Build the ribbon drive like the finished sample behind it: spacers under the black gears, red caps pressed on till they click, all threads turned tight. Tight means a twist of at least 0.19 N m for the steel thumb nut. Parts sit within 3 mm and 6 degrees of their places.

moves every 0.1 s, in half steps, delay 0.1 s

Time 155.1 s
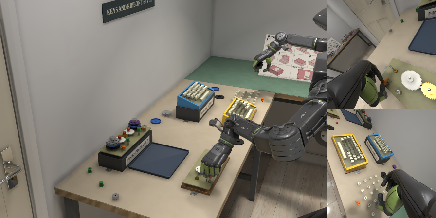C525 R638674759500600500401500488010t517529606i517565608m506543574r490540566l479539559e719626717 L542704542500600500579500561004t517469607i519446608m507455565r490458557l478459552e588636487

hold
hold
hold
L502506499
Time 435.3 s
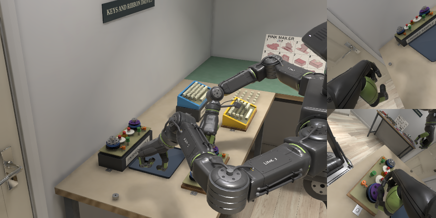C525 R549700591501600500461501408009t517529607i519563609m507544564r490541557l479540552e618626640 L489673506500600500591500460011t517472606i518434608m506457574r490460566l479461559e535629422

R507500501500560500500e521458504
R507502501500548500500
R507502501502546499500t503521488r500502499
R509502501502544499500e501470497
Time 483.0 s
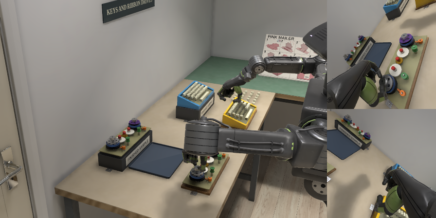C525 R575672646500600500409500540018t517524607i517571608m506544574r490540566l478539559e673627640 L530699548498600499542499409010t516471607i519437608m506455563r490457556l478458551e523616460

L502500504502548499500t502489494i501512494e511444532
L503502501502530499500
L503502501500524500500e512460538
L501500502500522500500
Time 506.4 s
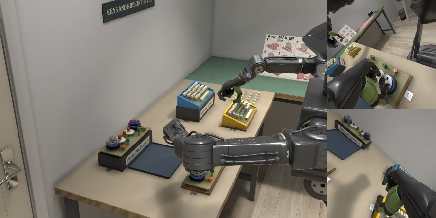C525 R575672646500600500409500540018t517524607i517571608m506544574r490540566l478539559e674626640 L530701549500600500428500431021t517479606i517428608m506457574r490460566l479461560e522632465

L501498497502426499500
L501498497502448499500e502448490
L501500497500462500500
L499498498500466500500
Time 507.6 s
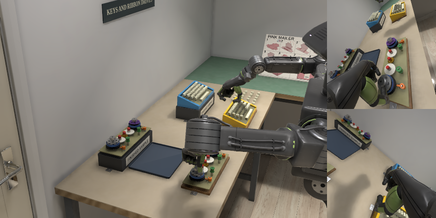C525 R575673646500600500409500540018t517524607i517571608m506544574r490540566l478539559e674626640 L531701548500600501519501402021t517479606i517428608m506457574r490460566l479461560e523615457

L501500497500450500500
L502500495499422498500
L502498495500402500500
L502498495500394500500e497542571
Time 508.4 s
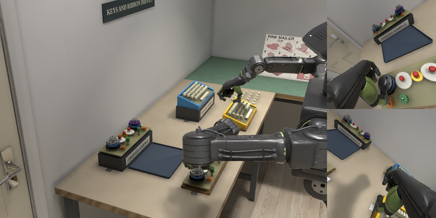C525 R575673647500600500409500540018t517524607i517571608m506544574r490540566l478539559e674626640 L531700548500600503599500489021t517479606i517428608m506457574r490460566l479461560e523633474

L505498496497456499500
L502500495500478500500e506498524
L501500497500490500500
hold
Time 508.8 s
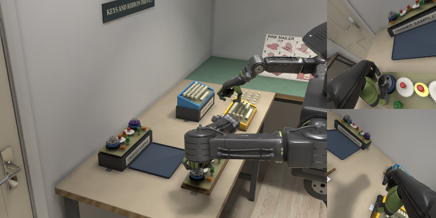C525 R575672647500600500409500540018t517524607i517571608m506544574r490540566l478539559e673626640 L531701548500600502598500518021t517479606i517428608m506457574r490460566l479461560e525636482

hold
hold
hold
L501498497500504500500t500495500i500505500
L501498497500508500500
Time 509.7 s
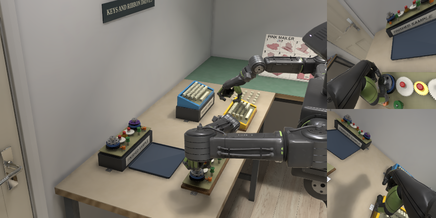C525 R575672647500600500409500540018t517524607i517571608m506544574r490540566l478539559e674626640 L531701548500600501599500514013t517474606i517434608m506457574r490460566l479461560e524635482

L501498497503508501500t501497500i500500499
L501498497502512499500i500499499
L501498497500532500500t500494497i501508496m500500499r500500499l500500499e495484478
L499498498500556500500t501487494i503516492m500500497r500500497l500500497
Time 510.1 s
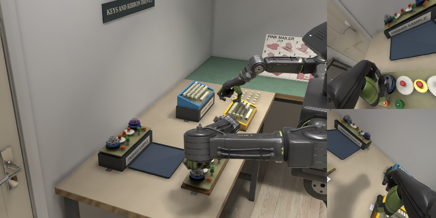C525 R575673647500600500409500540018t517524607i517571608m506544574r490540566l478539559e674626640 L531701548500600502600500507011t518472607i518435608m506457574r490460566l479461560e524634480

L497498499500580500500t501482491i504521489l501500497e489470433
L497500499500598500500m500500497r500500497
L498500501501606502500t502480491i504521489m500500497r500500497l501499498e494468415
L501500502501606502500m500500497l501500498
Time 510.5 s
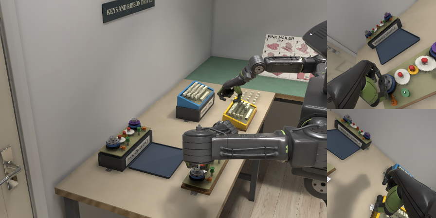C525 R575673646500600500409500540018t517524607i517571608m506544574r490540566l478539559e674625640 L531700548500600501588500452009t518471606i518437608m506457571r490460563l479461557e522629467

L501500502500600500500t501480490i504520488m500500497r500500497l500500498e504458448
L503502501500592500500m500500497r500500497l500500498e506442482
L503500501502574499500
L503500501502552499500m500500497r500499498l500499498
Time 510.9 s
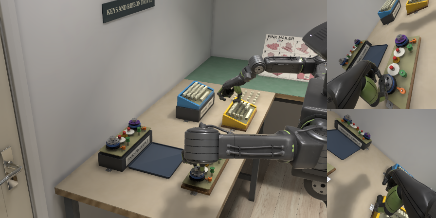C525 R575673646500600500409500540018t517524607i517571608m506544574r490540566l478539559e674626640 L530700548500600501532501405009t518471607i518437609m506457567r490460560l479460554e523618456

L504500500502538499500
L503500501500532500500e505466528
L503500501501532502500m500499498r499499499l500499498
L503498501501532502500
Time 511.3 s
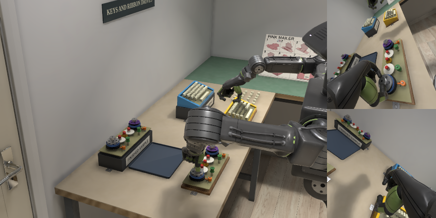C525 R575673647500600500409500540018t517524607i517571608m506544574r490540566l478539559e674626640 L530701548500600501500501400009t518471607i519437609m507457564r490459558l479459552e524608461

L505500502500534500500e490564476
L504500500500548500500r500499499
L504498500500564500500
L507498501500572500500
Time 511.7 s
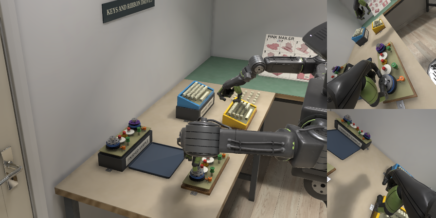C525 R575672646500600500409500540018t517524607i517571608m506544574r490540566l478539559e674626640 L530701549499600501472501404010t518471607i519437609m506456563r490458557l478458551e523619457

L507498501500586500500
L507498501500600500500e500544572
L506496499502606499500
L506496499502608499500e509514603
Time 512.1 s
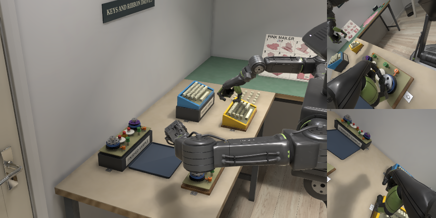C525 R575672647500600500409500540018t517524607i517571608m506544574r490540566l478539559e674626640 L530701549499600501421500439010t518471607i519437609m506456563r490458556l478458551e522632465

L506496499500610500500
L506496499499608503500e523500605
L506496498499608503500
L506496498499608503500e530492585
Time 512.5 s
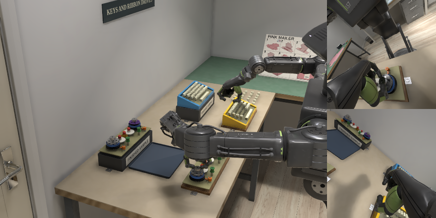C525 R575672647500600500409500540018t517524607i517571608m506544574r490540566l478539559e674627640 L531701549500600502401500514010t519471607i519437609m506456563r490458556l478458551e525634486

L505498496499608503500
L503498497499604503500e525480554
L503498497499584503500
L501498497498558501500
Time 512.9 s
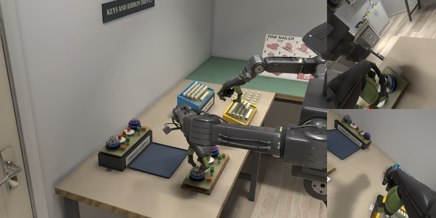C525 R575672647500600500409500540018t517524607i517571608m506544574r490540566l478539559e674626640 L532701549500600502440498580010t519471607i519437609m506456563r490458556l478458551e530631500

L502498499498530501500
hold
hold
L502498499501496502500t500484492i502517490r500499500
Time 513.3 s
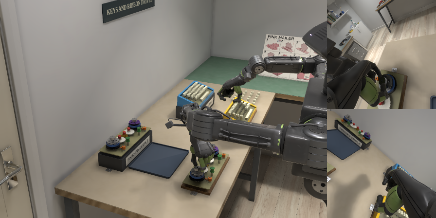C525 R575673646500600500409500540018t517524607i517571608m506544574r490540566l478539559e674626640 L532701548501600502464499593009t519471607i519437609m506456563r490458556l478458551e531630502

L502498499501492502500t500493497i501507497
L502498499500492500500t500501500i499499500r500501500
L500498500500492500500t500503501i499497500r500501500
L502498499500490500500t500506501i499495500
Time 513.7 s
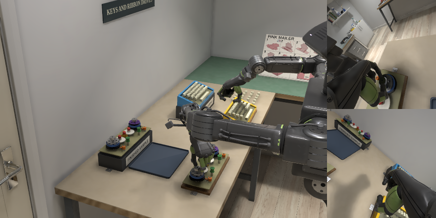C525 R575672647500600500409500540018t517524607i517571608m506544574r490540566l478539559e674626640 L532701549500600502461498592010t518471607i519436609m506456563r490457556l478458551e531630502

L501498497498484501500t499509501i498491499m500501505r500502502l500501501
L501496497498466501500t499505500m500502507r500501506l500502505
L501496497500444500500t498502499i498496499m500501509r500501506l500501504e492508486
L499498498502420499500i499500499m500500506l501501506
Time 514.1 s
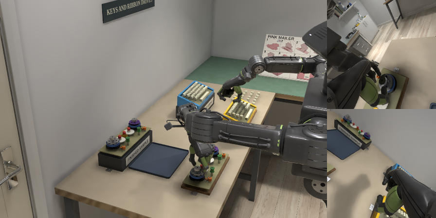C525 R575673647500600500409500540018t517524607i517571608m506544574r490540566l478539559e674626640 L532701549500600501447499585022t518479608i517428608m506457567r490460559l478460552e531631501

L497498499502402499500m500499504r500500502e478512453
L497496499501396497500t500500499i500501500r500500502l501501504
L499498498501396497500r500500502l500500502e474508424
L498500496499394498500m500500501r500500502
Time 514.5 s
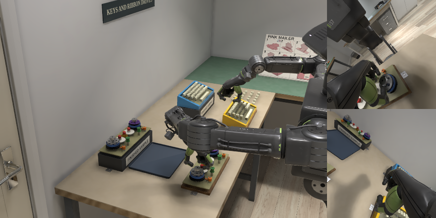C525 R575672647500600500409500540018t517524607i517571608m506544574r490540566l478539559e674626640 L531701549500600502405499532021t516479607i517427608m506457573r490460563l479461558e527633490

L498498496499392498500r500500502e481500404
L500498496501394497500
L500498496502396499500e492482405
L500500496502400499500
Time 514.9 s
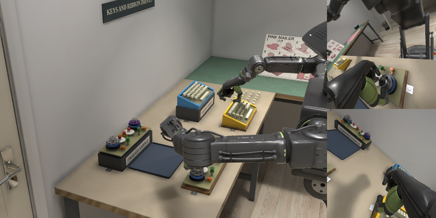C525 R575672647500600500409500540018t517524607i517571608m506544574r490540566l478539559e674626640 L531701549500600501411500455021t517479606i517428608m506457574r490460566l479461559e523633470

L499498498500406500500e498456440
L499498498500426500500
L501498497502450499500e503454486
L501500497502464499500
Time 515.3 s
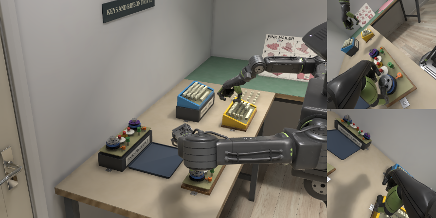C525 R575672647500600500409500540018t517524607i517571608m506544574r490540566l478539559e674626640 L530701549499600501457500410021t517479606i517428608m506457574r490460566l479461559e523625457

L501498497500470500500e503454507
L501496497500470500500
L499498498500470500500
L499500498500470500500e512434543
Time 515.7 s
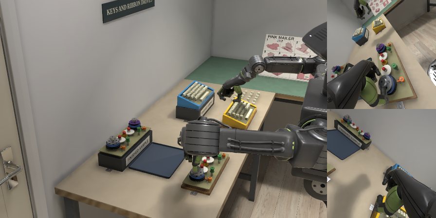C525 R575672647500600500409500540018t517524607i517571608m506544574r490540566l478539559e674626640 L530701549499600501481501402021t517479606i517428608m506457574r490460566l479461559e523615458

L498498496500470500500e515430546
L500498496502472499500e510462524
L503498497501474497500
L503498497499474498500
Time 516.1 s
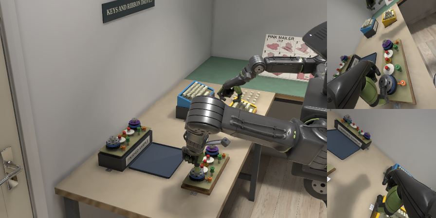C525 R575673647500600500409500540018t517524607i517571608m506544574r490540566l478539559e674626640 L530701549500600501502501400021t517479606i517428608m506457574r490460566l479461559e526603465

L500498496500474500500
L498500496501474502500
L499498498500476500500
L501498497500476500500
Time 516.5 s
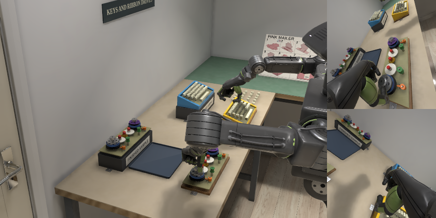C525 R575672646500600501409500540018t517524607i517571608m506544574r490540566l478539559e674626640 L531701548500600502521501402021t517479606i517428608m506457574r490460566l479461559e524612459

L502500495500468500500
L502500495500440500500
L502500495499412498500e494542537
L502498495500398500500
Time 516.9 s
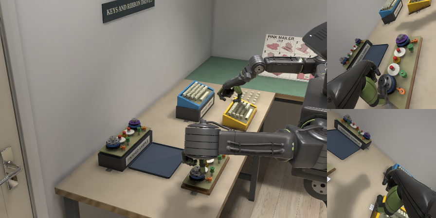C525 R575673647500600500409500540018t517524607i517571608m506544574r490540566l478539559e674626640 L531701548500600501549501413021t517479606i517428608m506457574r490460566l479461559e523620458

L503498497500394500500e501530584
L505500496500392500500
L505498496498398501500e511520593
L505498496497422499500
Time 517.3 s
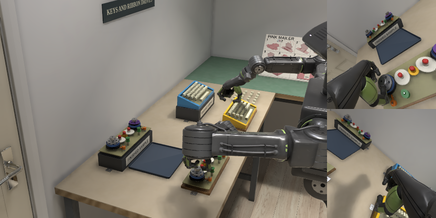C525 R575673647500600500409500540018t517524607i517571608m506544574r490540566l478539559e674626640 L531701548500600502596500473021t517479606i517428608m506457574r490460566l479461559e523628473

L503498497497446499500
L503498497500470500500
L503498497500486500500
L501498497500494500500
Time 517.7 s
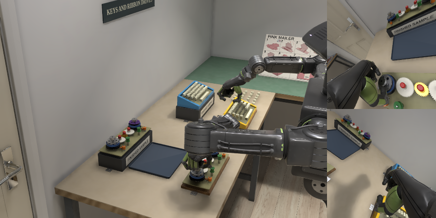C525 R575673647500600500409500540018t517524607i517571608m506544574r490540566l478539559e674626640 L531701548500600502599500517021t517479606i517428608m506457574r490460566l479461559e524631484

hold
hold
hold
L501498497500504500500t501495500i501505500
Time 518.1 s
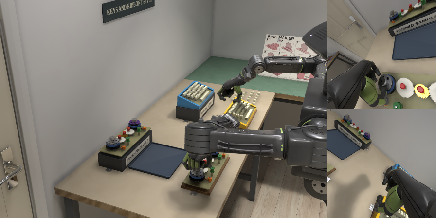C525 R575673647500600500409500540018t517524607i517571608m506544574r490540566l478539559e674626640 L531701548500600502598500519021t517479606i517428608m506457574r490460566l479461559e525631484

L501498497500508500500
L501498497500508500500i501505500
L501498497500508500500t500498500i500505500
L501498497500508500500i500505500
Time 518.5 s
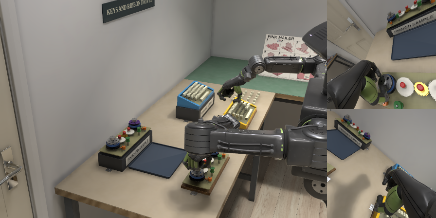C525 R575672647500600500409500540018t517524607i517571608m506544574r490540566l478539559e674626640 L531701548500600502599500514014t517474606i518433608m506457574r490460566l479461559e524631484

L501498497500508500500t500498500i500505500
L501498497500508500500t500497500i500501500e500492500
L502500499500512500500e498490496
L502500499500532500500t500494497i501508496m500500499r500500499l500500499
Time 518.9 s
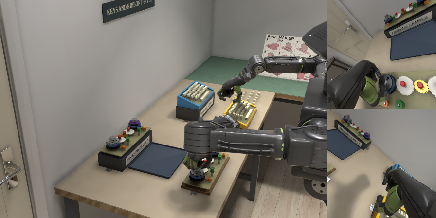C525 R575673647500600500409500540018t517524607i517571608m506544574r490540566l478539559e674626640 L531701548500600501600500508011t517472607i517436608m507457574r490460566l479461559e524629483

L499498498500556500500t501487494i503516492m500500497r500500497l500500497
L497498499503580501500t502481491i505521487l501500497e490470435
L497500499503598501500i504520488m500500497r500500497
L498500501501606502500t503480490i505521487m500500497r500500497l501499498e497470416
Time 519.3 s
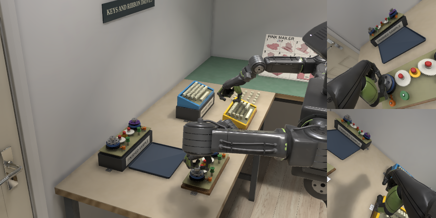C525 R575672647500600500409500540018t517524607i517571608m506544574r490540566l478539559e674626640 L531701548500600502592500462010t517471606i518437608m507457571r490460563l479461557e523625474

L498500501501606502500m500500497l500499498
L501500502500604500500m500500497r500500497l500500498e506454452
L502500504500600500500m500500497r500500497l500500498
L502498504503572501500e510438518
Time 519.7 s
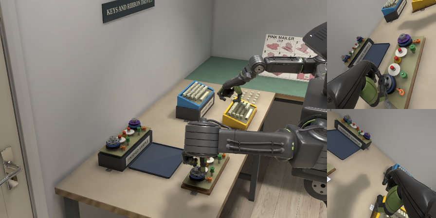C525 R575672646500600500409500540018t517524607i517571608m506544574r490540566l478539559e674626640 L531701548501600501538500407009t517471606i518437608m507456568r490460560l479460554e523617459

L501498502503538501500m500500497r500499497l500499498
L501498502503520501500
L501498502501514502500
L503498503500514500500m500499498r499499499l500499499
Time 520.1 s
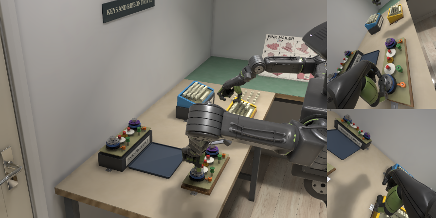C525 R575673647500600500409500540018t517524607i517571608m506544574r490540566l478539559e674626640 L530701548500600502509502400009t518471607i518437609m507456565r490459557l479459552e525607462

L503498503500516500500
L500498504501514502500e510476533
L498498505501514502500r500498499e492526486
L501498502500516500500e480562454
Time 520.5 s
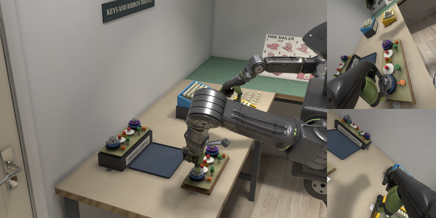C525 R575673647500600500409500540018t517524607i517571608m506544574r490540566l478539559e674626640 L530701548499600501498501400010t519472607i518437609m507455563r490458556l478458551e527600468

L503498501501518497500
L504498500501518497500
L504498500500518500500
L505498502500520500500
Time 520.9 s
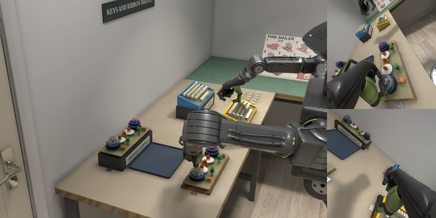C525 R575673647500600500409500540018t517524607i517571608m506544574r490540566l478539559e674626640 L530701548499600501485501401010t519471607i518437609m507455563r490457556l478458551e524611460

L505498502499536498500
L504498500499556498500
L506498499502568499500
L507496501502582499500
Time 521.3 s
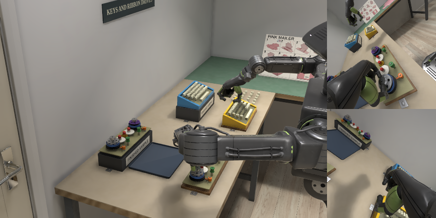C525 R575672647500600500409500540018t517524607i517571608m506544574r490540566l478539559e674626640 L530701549499600501455500411010t519471607i518437609m507455563r490457556l478458551e523623457

L507496501502598499500e500546565
L507496501502608499500
L508496499501610502500e509516603
L508496499501610502500t500480489e516504604
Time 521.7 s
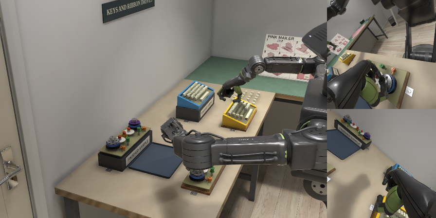C525 R575672647500600500409500540018t517524607i517571608m506544574r490540566l478539559e674627640 L531701549500600501407500463010t519471607i518437609m507455563r490457556l478458551e523633469

L506496498500608500500e522502604
L506496498500608500500
L506496498499608503500e531490587
L505496496499608503500
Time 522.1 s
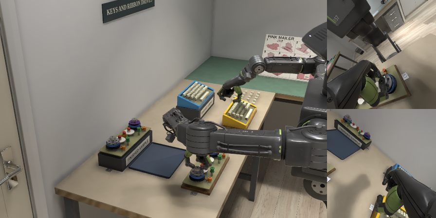C525 R575672647500600500409500540018t517524607i517571608m506544574r490540566l478539559e674627640 L531701549500600502409499541010t519471607i518437609m507455563r490457556l478458551e526634490

L503496497499606503500e525482554
L503496497499586503500
L503496497499560503500
L502496499500532500500
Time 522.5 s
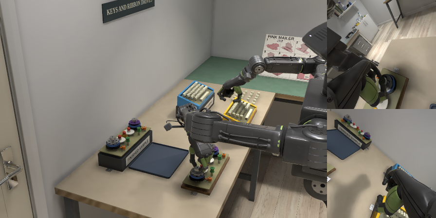C525 R575673647500600500409500540018t517524607i517571608m506544574r490540566l478539559e674627640 L532701548500600502456498590010t519471607i518437609m507455563r490457556l478458551e531631501

L502496499500512500500
hold
hold
L502496499499496503500t500487494i503514493
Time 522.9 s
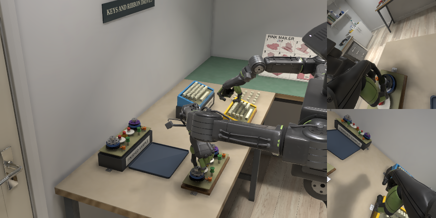C525 R575672647500600500409500540018t517524607i517571608m506544574r490540566l478539559e674627640 L532701548501600502464499593010t519471607i518437609m507455563r490457556l478458551e531630502

L502496499499492503500t500498499i501503499
L502496499500492500500t500502500i500498500
L502498499500492500500t500504500i499496499
L502498499501490502500t499509500i498491499m500500502r500501501l500501501
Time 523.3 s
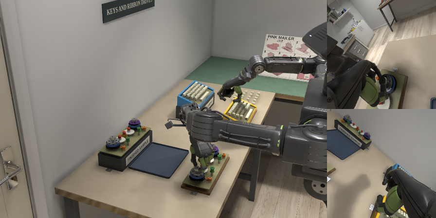C525 R575672647500600500409500540018t517524607i517571608m506544574r490540566l478539559e674627640 L532701549501600502460499592011t518472607i518436609m507455563r490457556l478458551e531630502

L502498499501484502500t499506500i499491499m500501506r500501502l500500503
L499498498500464500500i500495499r500502506l501502505e498504494
L499498498499442498500t499500499m500500506r500501504l500501503
L499498498499416498500i500501500m500500506r500503504l501502505e487508469
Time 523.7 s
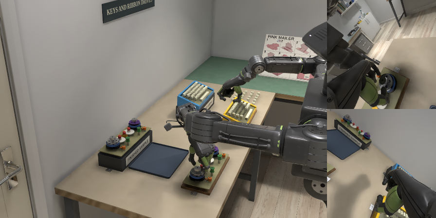C525 R575672647500600500409500540018t517524607i517571608m506544574r490540566l478539559e674626640 L532701549500600501442499581022t517479607i517427608m507456568r490459560l478460555e531631501

L499498498501398497500r500502504
L497498499502392499500l501501503
L498498496499392498500l500500502e474508413
L498496496499390498500r500499501
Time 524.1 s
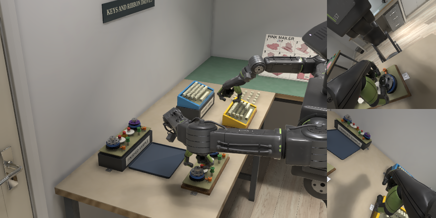C525 R575673647500600500409500540018t517524607i517571608m506544574r490540566l478539559e674626640 L531701549500600501402499521021t517478606i517428608m507456574r490461564l479461559e526634490

L499498498501388497500r500499501e480496398
L499498498502390499500r500499501
L498498496502392499500
L500498496502402499500r500500501e498466425
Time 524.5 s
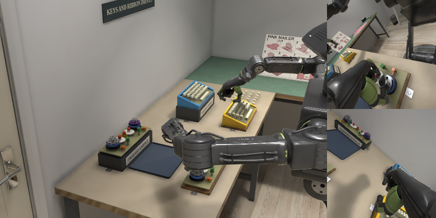C525 R575672647500600500409500540018t517524607i517571608m506544574r490540566l478539559e674627640 L531701549500600501419500442021t517478606i517428608m507456574r490460565l478461560e522633469

L500500496502412499500e501444452
L501498497500424500500
L499496498502444499500e504440498
L501500497502460499500
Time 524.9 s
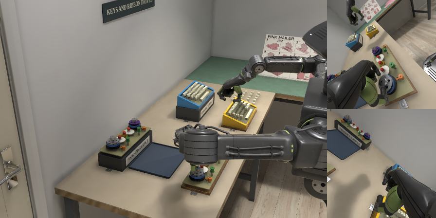C525 R575672647500600500409500540018t517524607i517571608m506544574r490540566l478539559e674626640 L530701549500600501468501405021t517478606i517428608m507456574r490460566l478461560e523622457

L501498497500466500500
L500496496500468500500e508450523
L500498496500468500500e507464521
L500500496499468498500
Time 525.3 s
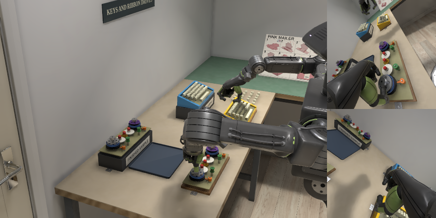C525 R575672647500600500409500540018t517524607i517571608m506544574r490540566l478539559e674626640 L530701549499600501492501400021t517478606i517428608m507456574r490460566l478461560e524610461

L503500497499466498500e495528483
L501498497500462500500
L498498496503464501500
L497496497503476501500
